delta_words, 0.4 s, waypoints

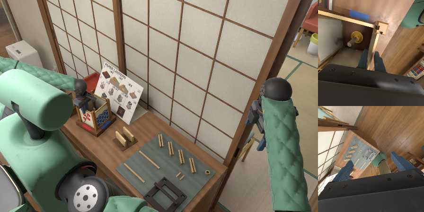R 373 712 570, 0 100 0, 9 0 -100, 110. L -436 1208 1132, -1 100 0, -55 0 -84, 19. Camera 1392, 3 71 70, 100 -4 0

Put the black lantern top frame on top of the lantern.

R right 0 tipaway 0 L up 11 tipaway 0
